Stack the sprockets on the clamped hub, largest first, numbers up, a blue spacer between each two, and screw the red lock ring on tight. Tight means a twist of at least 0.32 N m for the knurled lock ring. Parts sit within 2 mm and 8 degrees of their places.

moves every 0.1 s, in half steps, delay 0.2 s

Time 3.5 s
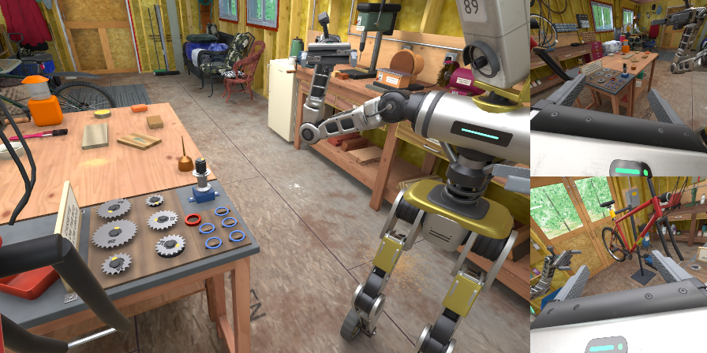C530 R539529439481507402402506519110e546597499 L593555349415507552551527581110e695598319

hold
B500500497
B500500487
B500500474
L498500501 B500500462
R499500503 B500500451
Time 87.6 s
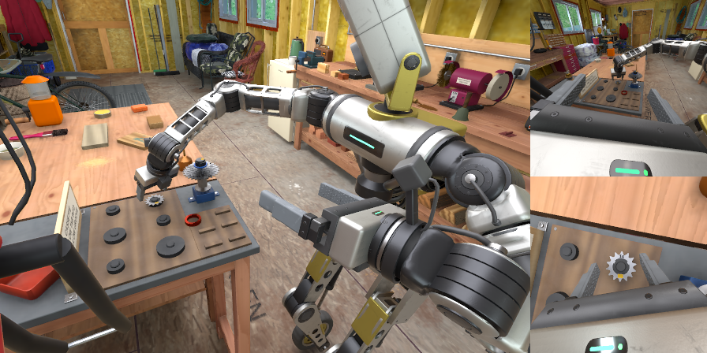C530 R416627438461586532564500577071e473563480 L511555334435507576575527561110e600599289

R500516500
R500510500
hold
R499500498500502500479
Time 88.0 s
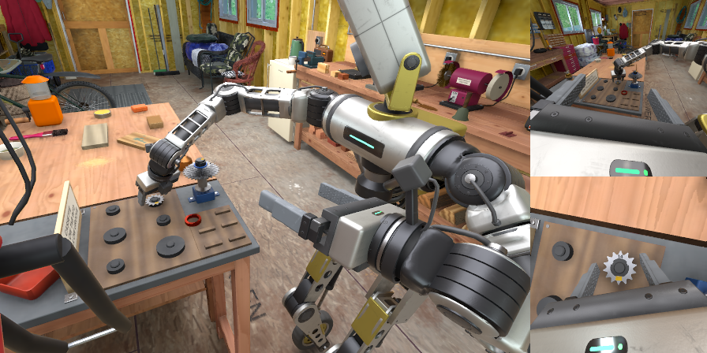C530 R416632438461586532564500577071e473565480 L511555334435507576575527561110e600599289

R499500498
hold
hold
R501498502500498500492
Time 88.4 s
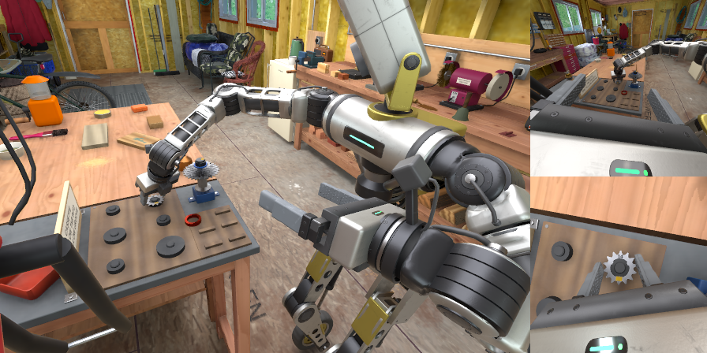C530 R416632438461586533565500576056e473565479 L511555334435507576575527561110e600599289

R501488502
R503472501500496500500
R507450501500480500500
R516432505500460500500
R531418510500440500500
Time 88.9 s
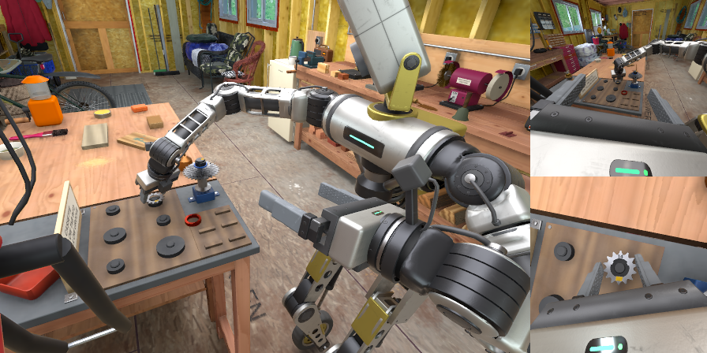C530 R416629438460586532563500577056e473564481 L511555334435507576575527561110e600599289

R545412511500426500500
R559416515500418500500e575478598
R570424518502416499500
R581438521500416500500
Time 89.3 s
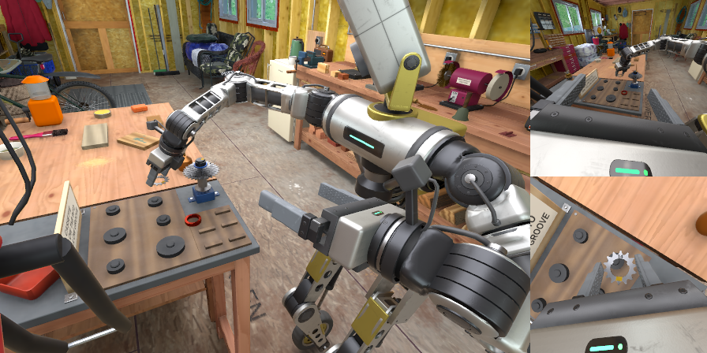C530 R421615439452586517534500594056e482559496 L511555334435507576575527561110e600599289

R589454524500418500500
R584476524500428500500
R573494521501438497500
R553504514501456497500
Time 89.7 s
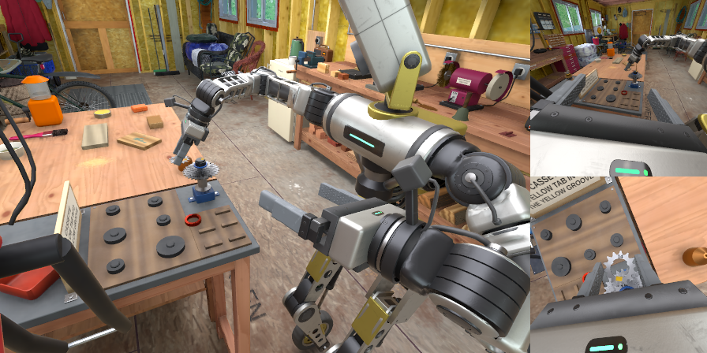C530 R439599444451586483467500594056e502560515 L511555334435507576575527561110e601598289

R532508508499474498500
R514506504500488500500
hold
hold
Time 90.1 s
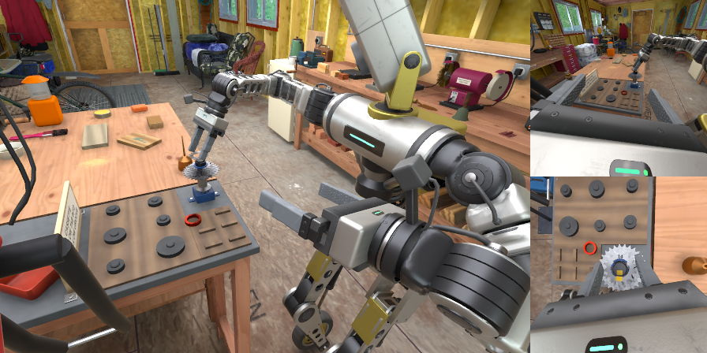C530 R451599447460586468437500578056e515564522 L511555334435507576575527561110e601598289

hold
R499506498499500498500
R499510498499498498500
R499516498
R500518500
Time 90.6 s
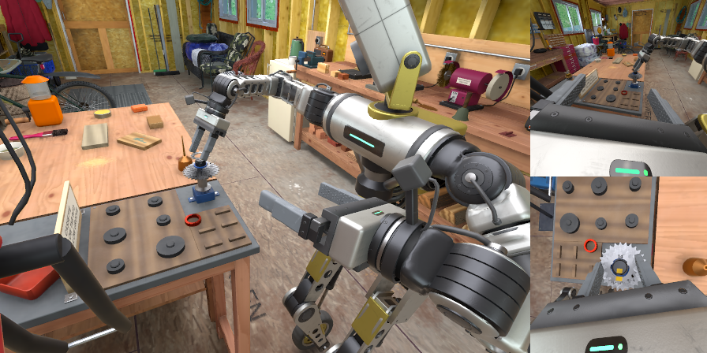C530 R451599447461586467436500577056e516564522 L511555334435507576575527561110e601598289

R502520499
R502520499
R500518500
R500514500
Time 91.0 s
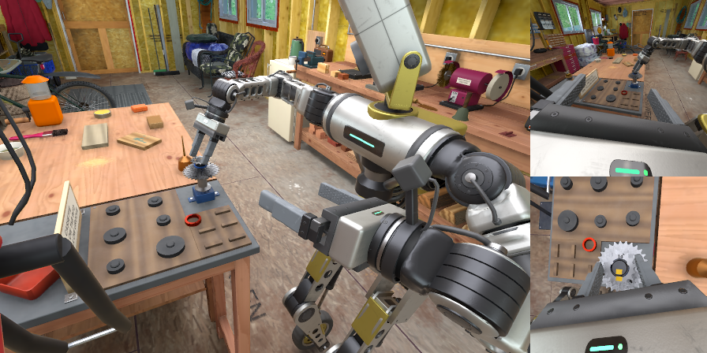C530 R451602447462586467435500576056e516564522 L511555334435507576575527561110e601598289

hold
R500502500
hold
hold
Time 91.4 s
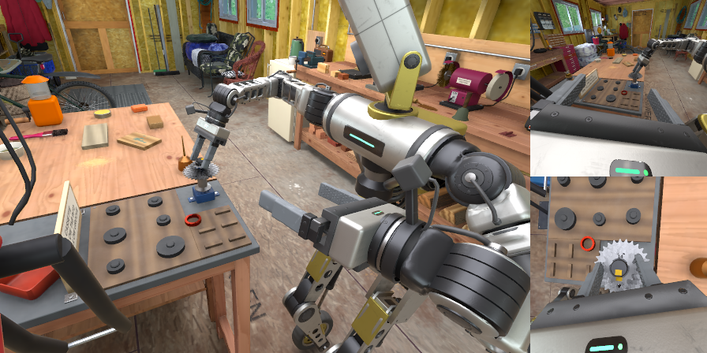C530 R451606447461586467435501576056e516564522 L511555334435507576575527561110e601598289

R500500500500500500512
hold
hold
hold
R500494500
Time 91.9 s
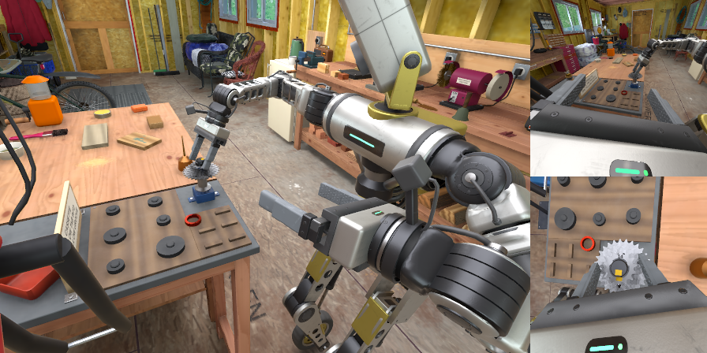C530 R451606447461586467435501576068e516564522 L511555334435507576575527561110e601598289

R500482500
R500470496502496499500
R499462487504488495500
R499474469509474491500
R499500441516460487500
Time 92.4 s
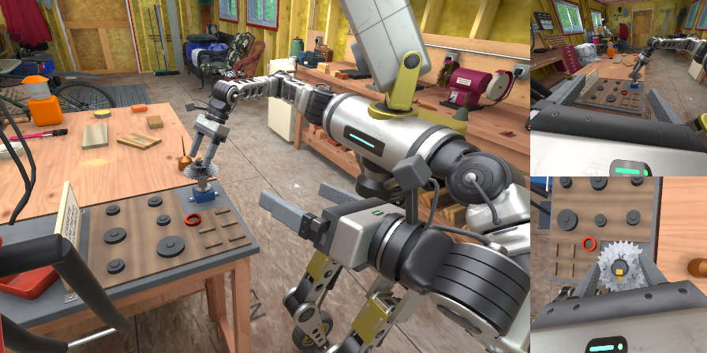C530 R451602447462586467434500575068e516563522 L511555334435507576575527561110e601598289

R500530422523446485488
R500556413530436483500e390470417
R499574416532432484500e391480403
R499582425534432490500e404490393
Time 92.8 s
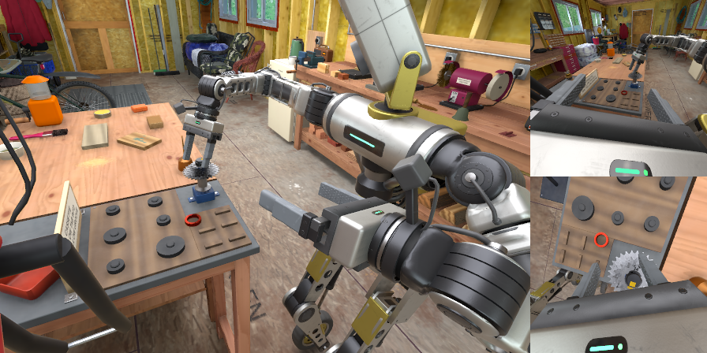C530 R451602435479593469416500554059e500560514 L511555334435507576575527561110e601598289

R502586437533436493500e423502399
R500578454529442498500e442508409
R500564470522454502500
R500544484515470503500
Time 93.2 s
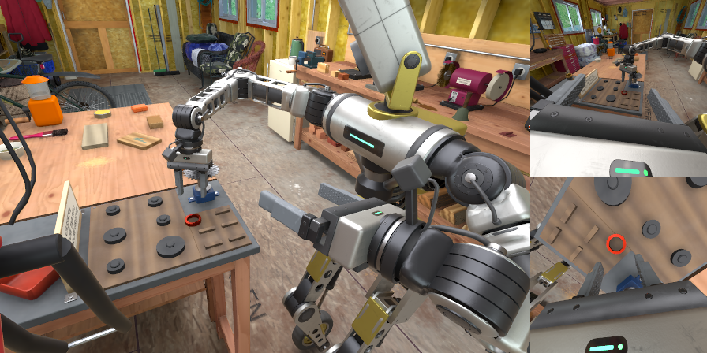C530 R451619419500599488400500508056e479557492 L511555334435507576575527561110e601598289

R501524493508484502500
R499510498
hold
hold
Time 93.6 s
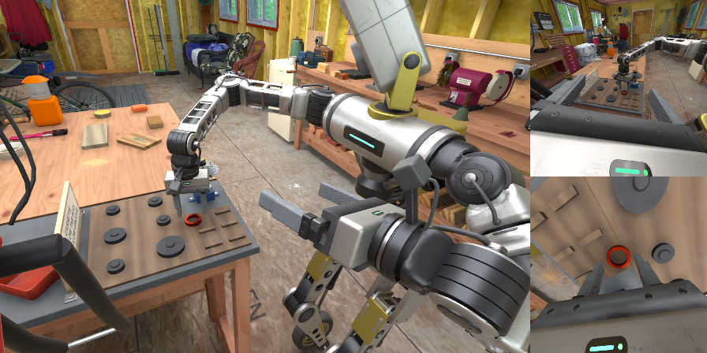C530 R451629415500600501402501483056e474559482 L511555334435507576575527561110e601598289

hold
hold
hold
R502498499
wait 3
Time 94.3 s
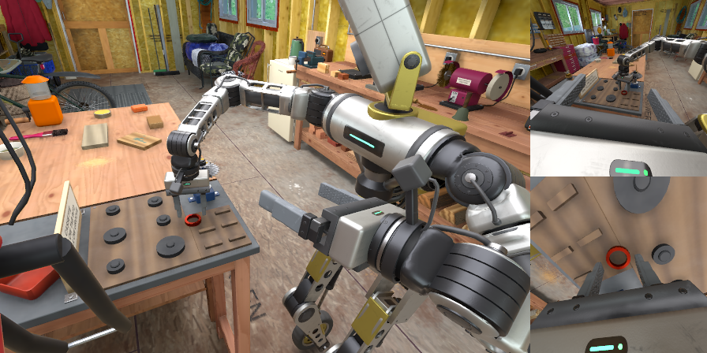C530 R451629415500600500402500482056e474559482 L511555334435507576575527561110e601598289

R499510498
R499520498
R500524500
R501524502
R500518500
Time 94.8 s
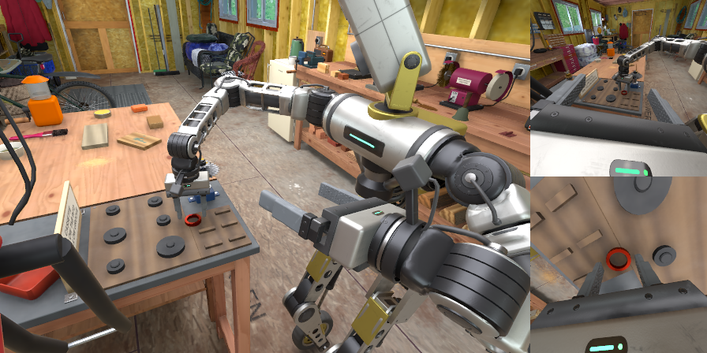C530 R451631415500600500402500482056e473560481 L511555334435507576575527561110e601598289

R500510500
hold
R500500500500500500477
R500500500
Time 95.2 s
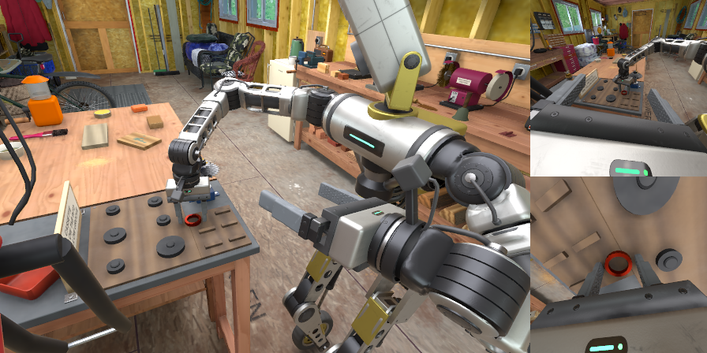C530 R451635415500600500402500482056e473561481 L511555334435507576575527561110e601598289

hold
hold
R500498500
R500488500
R501474502500496500500
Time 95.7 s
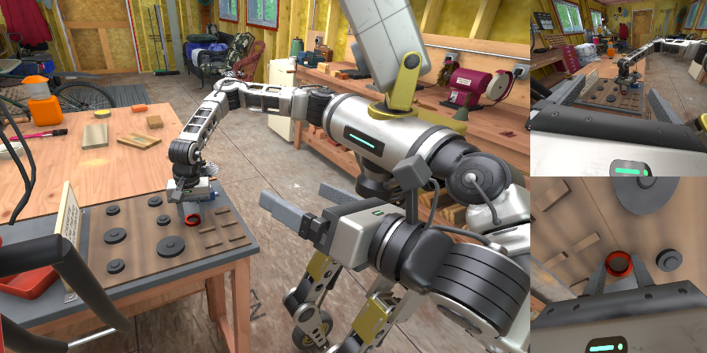C530 R451635415500600500402500482044e473561481 L511555334435507576575527561110e601598289

R500456504500478500500
R500442509500456500500
R501436518500436500500
R502434524500422500500
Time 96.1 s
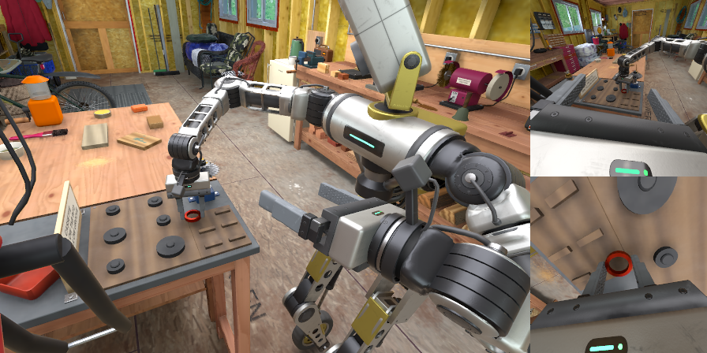C530 R451630415500600500403500476044e474560482 L511555334435507576575527561110e601598289

R500436530500416500500e517476530
R502438536500416500500e518474529
R502440540502416499500e521482534
R504444544502416499500
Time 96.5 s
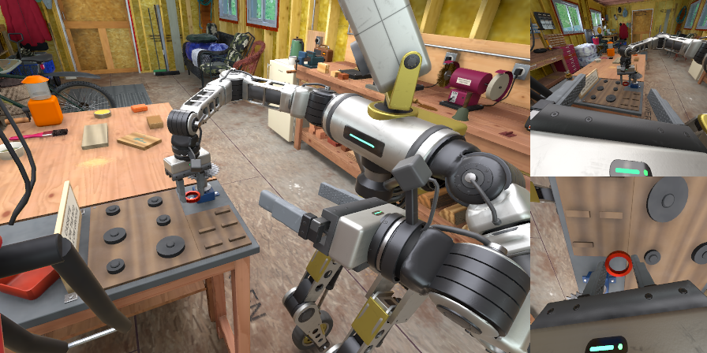C530 R452616420500600500429500430044e477555488 L511555334435507576575527561110e601598289

R502448549502416499500
R503456555500416500500
R505466562500416500500
R502476565500418500500
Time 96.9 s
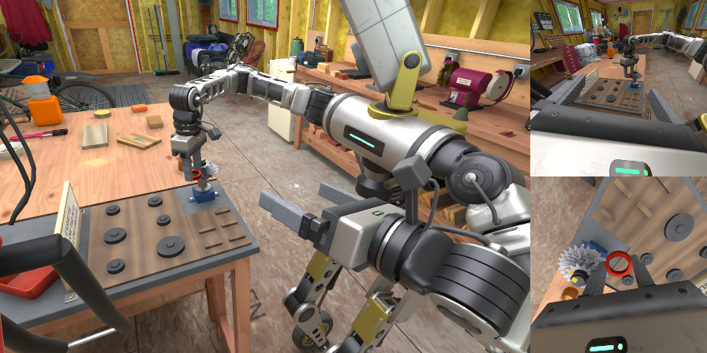C530 R452603429500600500483500401044e482552495 L511555334435507576575527561110e601598289

R502488561502426499500
R503500551502438499500
R502506536502456499500
R500506521500472500500
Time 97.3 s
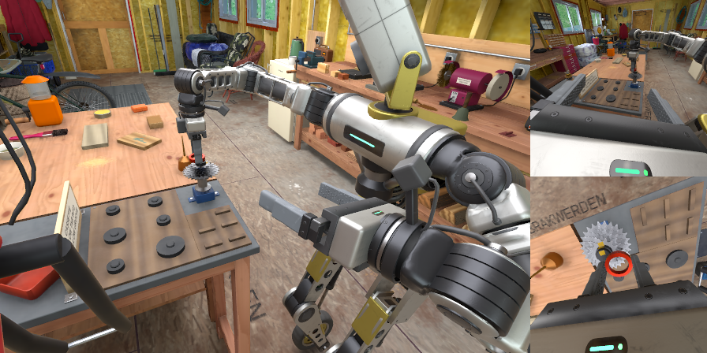C530 R453598441500600500535500406044e489554504 L511555334435507576575527561110e601598289

R500504509500486500500
hold
hold
hold
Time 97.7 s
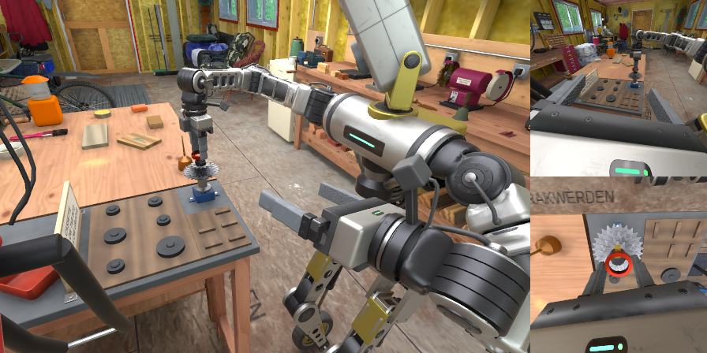C530 R453599448500600500561500421044e492556508 L511555334435507576575527561110e601598289

R498504501
R499510503
R501514502
R501514502
R500516500
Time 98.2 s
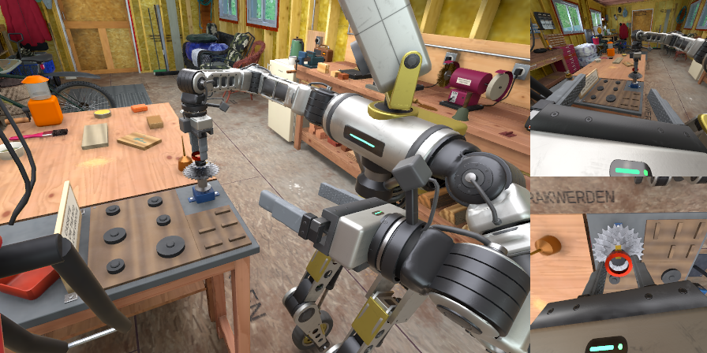C530 R453600448500600500561500421044e492556508 L511555334435507576575527561110e601598289

R500516500
R500514500
R500510500500504500500
R500506500500528500500
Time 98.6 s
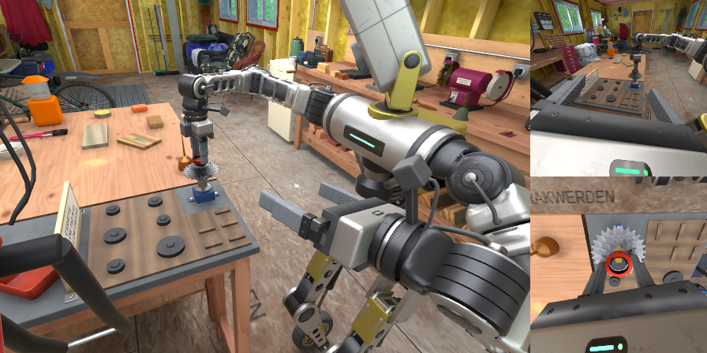C530 R453603448500600500561500421044e493557508 L511555334435507576575527561110e601598289

R500502500500558500500
R498500501500588500500e503494501
R498500501500606500500
R498502501500614500500
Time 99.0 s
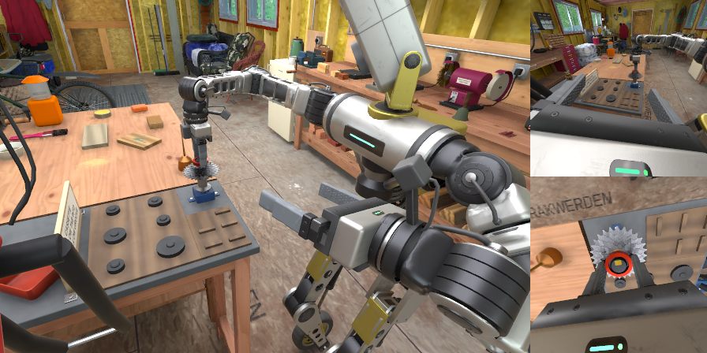C530 R453605448500600500549500413044e493557508 L511555334435507576575527561110e601598289

R498502501501616502500
R498502501500616500500
R499502503500618500500
R499502503501618502500
